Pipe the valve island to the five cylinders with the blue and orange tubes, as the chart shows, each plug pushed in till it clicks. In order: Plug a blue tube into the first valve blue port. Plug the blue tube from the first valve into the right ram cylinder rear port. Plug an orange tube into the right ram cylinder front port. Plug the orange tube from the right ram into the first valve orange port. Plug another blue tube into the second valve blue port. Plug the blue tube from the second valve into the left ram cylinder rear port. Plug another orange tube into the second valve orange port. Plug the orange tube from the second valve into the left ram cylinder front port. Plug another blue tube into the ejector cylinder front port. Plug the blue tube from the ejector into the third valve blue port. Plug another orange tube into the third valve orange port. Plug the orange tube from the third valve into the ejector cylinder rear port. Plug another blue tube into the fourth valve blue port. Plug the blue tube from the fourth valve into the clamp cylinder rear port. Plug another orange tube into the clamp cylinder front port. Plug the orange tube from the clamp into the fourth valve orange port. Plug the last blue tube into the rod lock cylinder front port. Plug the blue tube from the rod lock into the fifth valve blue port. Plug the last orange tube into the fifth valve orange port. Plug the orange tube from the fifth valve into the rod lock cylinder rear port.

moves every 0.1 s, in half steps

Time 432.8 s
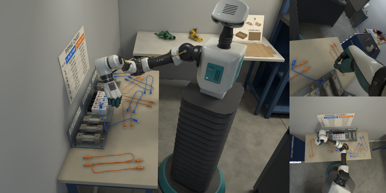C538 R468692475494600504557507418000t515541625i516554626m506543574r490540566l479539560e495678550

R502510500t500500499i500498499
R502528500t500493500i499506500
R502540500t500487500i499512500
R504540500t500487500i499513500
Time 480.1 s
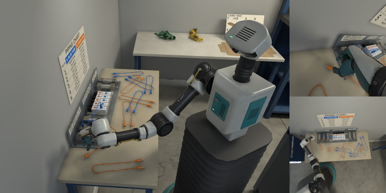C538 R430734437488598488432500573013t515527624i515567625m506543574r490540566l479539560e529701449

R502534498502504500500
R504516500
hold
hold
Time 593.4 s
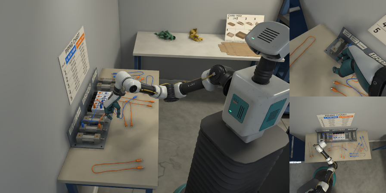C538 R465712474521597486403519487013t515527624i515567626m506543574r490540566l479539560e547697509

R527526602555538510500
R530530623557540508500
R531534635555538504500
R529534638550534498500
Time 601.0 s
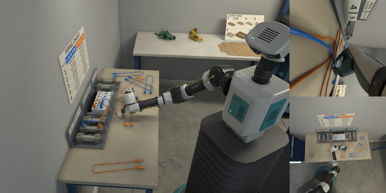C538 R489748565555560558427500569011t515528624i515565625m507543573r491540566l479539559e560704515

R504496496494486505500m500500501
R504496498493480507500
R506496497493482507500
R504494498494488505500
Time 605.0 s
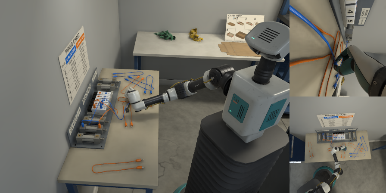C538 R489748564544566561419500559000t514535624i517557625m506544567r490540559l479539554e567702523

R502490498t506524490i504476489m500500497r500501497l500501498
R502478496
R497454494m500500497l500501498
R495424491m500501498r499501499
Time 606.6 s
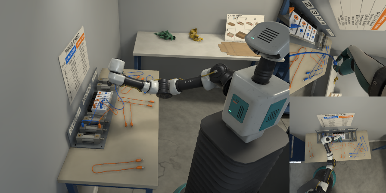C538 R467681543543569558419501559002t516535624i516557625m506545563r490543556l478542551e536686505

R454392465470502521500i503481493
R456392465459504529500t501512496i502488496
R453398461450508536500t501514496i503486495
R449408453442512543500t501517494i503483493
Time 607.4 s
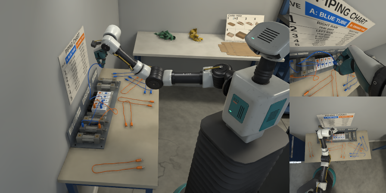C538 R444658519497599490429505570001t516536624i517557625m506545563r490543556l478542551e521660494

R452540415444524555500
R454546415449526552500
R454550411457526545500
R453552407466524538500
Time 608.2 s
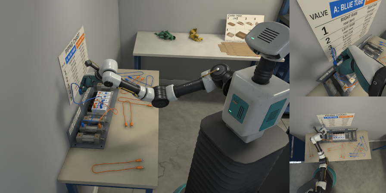C538 R422679483448577463451508587002t516534624i516557625m506545563r490543556l478542551e528683483

R472582427500512502500t501517494i502484493
R483592437t501515495i502486495
R490598445500504502500t501511496i502489496
R493604453
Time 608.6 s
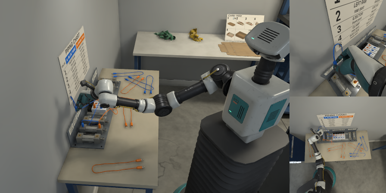C538 R417698470446576465455508589002t516535624i516558625m506545563r490543556l478542551e530688471

R495606458
R498608464
R499600474
R500588484
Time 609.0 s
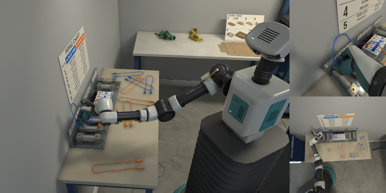C538 R416719464446576465455508589002t516535624i516557625m506545563r490543556l478542551e534692466

R503566492500500500500t501514495i502486495
R504544496t501512496i502488496
R504522498i502489496
hold
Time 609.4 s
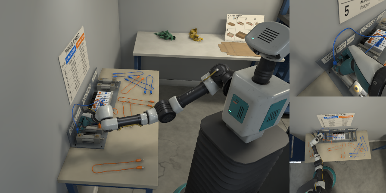C538 R416728463446577465455508589002t516535624i516558625m506545563r490543556l478542551e534693465

hold
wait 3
R502494502
hold
hold
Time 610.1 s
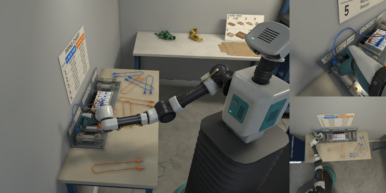C538 R416728463446577465455508589002t516535624i516558625m506545563r490543556l478542551e534693465

R504494500
hold
hold
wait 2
R506500499504500504500
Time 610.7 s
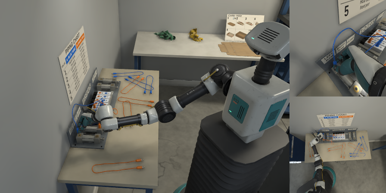C538 R416728463446577465455508589002t516535624i516558625m506545563r490543556l478542551e534693465

R508504497511500507500
R509508495513500507500
R506508495511500507500
R504506498
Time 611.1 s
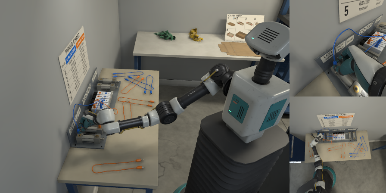C538 R417730463443577471455500589002t516535624i516558625m506545563r490543556l478542551e536695464

R504506500
R504506502
R504508500
R504506500
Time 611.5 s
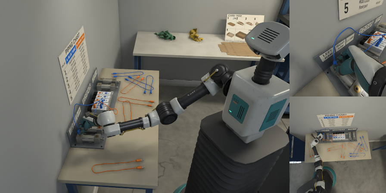C538 R417732463442576472455499589002t516535624i516557625m506545563r490543556l478542551e536696464

R504506498
R504510498t500513496i502487495
R502494500t501516494i503484493
Rt500518494i503482493
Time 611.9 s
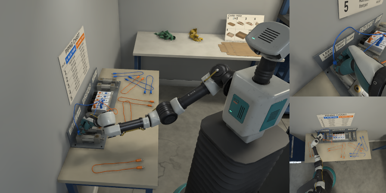C538 R417733463442576471455499589002t516535624i516557625m506545563r490543556l478542551e536695464

hold
hold
R504496500t501518493
hold
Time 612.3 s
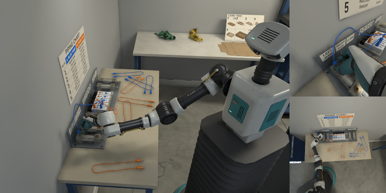C538 R417732463442576471455499589001t515535624i516557625m506545563r490543556l478542551e536695464

Rt501515495i503486495
Rt501511497i502489496
R504498500
R504500500
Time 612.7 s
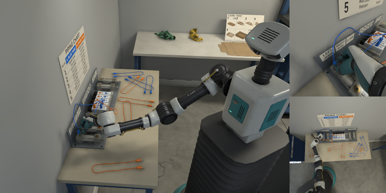C538 R417732463442576471455499589002t515535624i516557625m506545563r490543556l478542551e536695464

hold
R502502500t501515495i502486495
R502504500t501517494i503484494
Rt501520492i503481492
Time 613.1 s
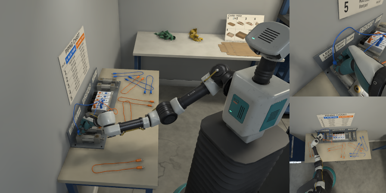C538 R417733463442576471455499589002t516535624i517557625m506545563r490543556l478542551e536695464

R504504500t501522491i503479490
Rt501524490i504476489
R504504498t501525489i504475488
hold
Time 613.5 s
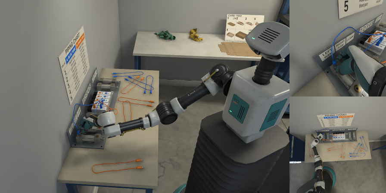C538 R417733463442576471455499589000t516536624i518557625m506545563r490543556l478542551e536695464

hold
hold
hold
R504498500
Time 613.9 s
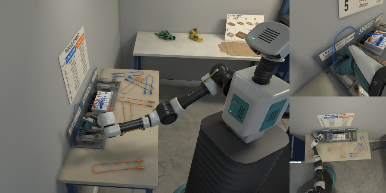C538 R417733463442576471455499589000t515536624i516557625m506545563r490543556l478542551e536695464

R504496500t502519493i503481492
R504494500t501506498i501493498
Rt500499500i500501500
Rt500497500i500503500
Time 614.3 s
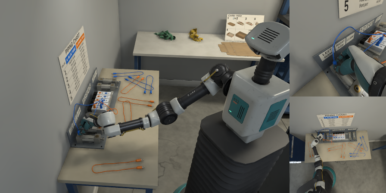C538 R417733463442576471455499589003t515534624i516558626m506545563r490543556l478542551e536696464

Rt500496500i500505500
Rt500495500i499506500m500498504r500500503l500498504
Ri499504500m500499504r500499503l500499503
Rm500499507r500498506l501498506
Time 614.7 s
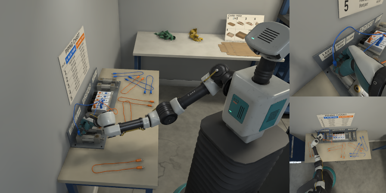C538 R417733463442576472455499589010t515529624i516564625m506544566r490542558l478540554e536696464

Rm500500504r500499503l501499504
R502494500l500500503
R500494498498500498500m500500502r500500502l500500502
Rm500500502
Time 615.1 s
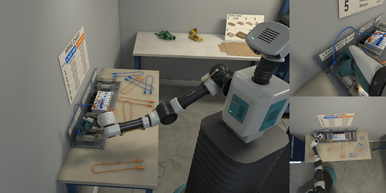C538 R417733463442576471455499589011t515529624i515565625m506544570r490541562l478539558e536695464

R502494500m500500502r500500502
Rm500500502r500500502l501500501
Rm500500502r500500502
Rm500500502
Rm500500502r500499501
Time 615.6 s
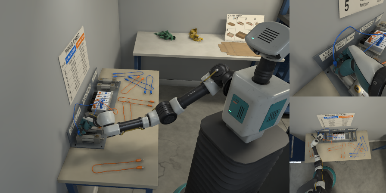C538 R417733463443577471455500589011t515529624i515565625m506543573r490541565l479539560e536695464

R500494498
R498494496t500504500i500495500
hold
Ri500495500
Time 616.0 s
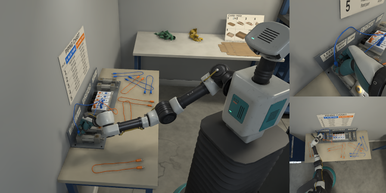C538 R416733463443577471455500589005t515532624i515561626m506543574r490540566l479539560e535694463

Rt500503500i501494500
Rt500503500i501495500
Rt500505499i501492498
R504496500t502522491i504477489m500500497r500501498l500500498
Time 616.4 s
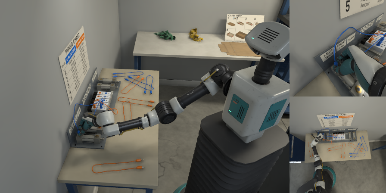C538 R416733463443577471455500589003t515533624i516557626m506543574r490540566l479539559e535694463

Rt505536482i508465479r500500497
Rt506542477i509460473m500500497r500500497l501500497
Rm500500497r500500497
Ri509461474m500500497r500500497l501501498
Rm500500497r500500497l500500498
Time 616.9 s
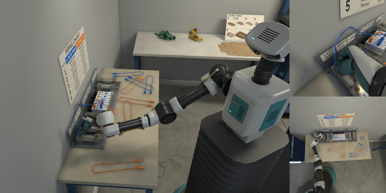C538 R416733463443577471455500589000t514534624i516556625m507544569r490540561l479540555e535694463

Rm500500497r500500497l500500498
R504496500
R504502500i509460474m500500497r500501498l500501498
R502508500
R504514500m500500497r499501498l500501498
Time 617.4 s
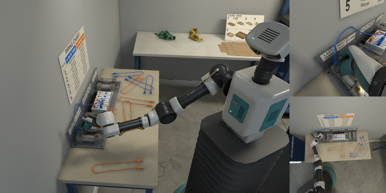C538 R416733463442576471455500589000t515535624i516556625m507544565r490541558l479540553e535694463

R506520499
R506524497
R506528497t505540478m500501499r500502499l500501499
R506528497
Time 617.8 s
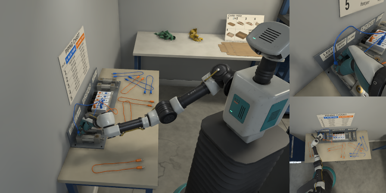C538 R416735463442576471455500589000t516535623i516557625m507544563r490542556l478541551e535693463

hold
hold
R504506498500500498500
R504496500500500500500t505540479
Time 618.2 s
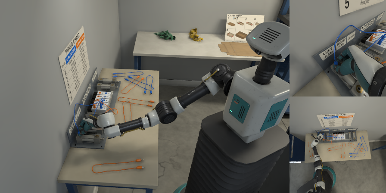C538 R416735463442576470455500589001t515535623i516557625m507545563r490543556l478542551e535693463

R504494500t503530486i506469483m500500502r500499502l500499501
Rt501511496i501490495m500499504r500498506l501499503
Rt500496501i499506500m500499509l501498507
Rt500494501i499508500m500499505l500499504
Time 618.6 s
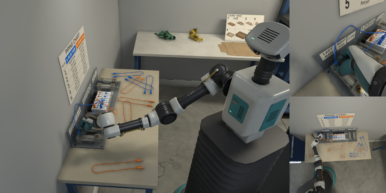C538 R416735463442576470455500589004t515533624i516560625m507543570r490541561l479540556e536694463

R504496500t500493501i499508500m500500503r500500502
Rt500496500i499504500m499500502r500500502l500500502
Rt500499500i500501500r500500502
Rm500500502r500500502
Rt500501500i500499500m500500502r500500502l501500501
Rm500500502
Rl500500501
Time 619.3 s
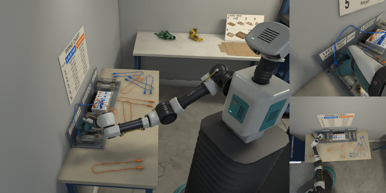C538 R416735463442576470455500589010t515529624i515565625m506543574r490541565l478540559e536694463

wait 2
R508488503t500498500i500502500
R519478506
R535458508
R551444506
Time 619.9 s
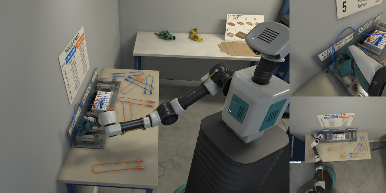C538 R419731464442576471455500589013t515527624i515567625m506543574r490541565l478540559e539699466

R563436501502486498500
R569440490505466493500
R572444482507446491500
R573454472511430489500
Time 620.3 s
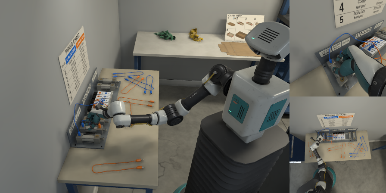C538 R432720463450578462439499579013t515527624i515567625m506543574r490541565l478540559e547708475

R577464465513420489500
R580472459515414488500
R582478457515414490500
R584484455517414494500
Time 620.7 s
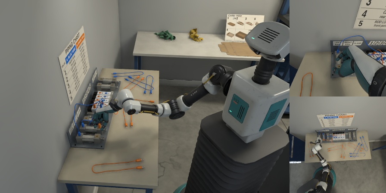C538 R448715455481585451406499535013t515527624i515567625m506543574r490541565l478540559e552709489

R583490453518414496500
R583494453518414498500
R583496453516416500500
R585502452517414504500
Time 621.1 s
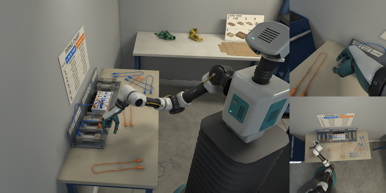C538 R465715446508591460402499478013t515527624i515567625m506543574r490541565l478540559e552708497

R583508453517416506500
R579514453515416508500
R577518453513414509500
R574524458511414511500
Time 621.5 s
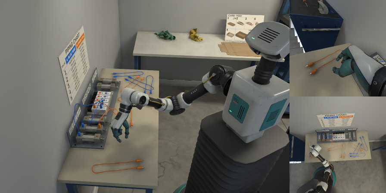C538 R482718438521596479430500429013t515527624i515567625m506543574r490541565l478540559e553709494

R570532460509416513500
R564542463508416515500
R559550467504422516500
R547556473502436514500
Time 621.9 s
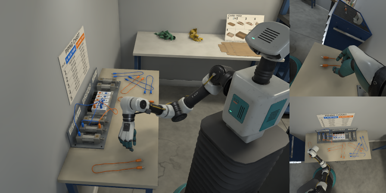C538 R494726432518598496479500402013t515527624i515567625m506543574r490541565l478540559e555712484

R536558482501454510500
R521548490500474504500
R511532495
R504516498
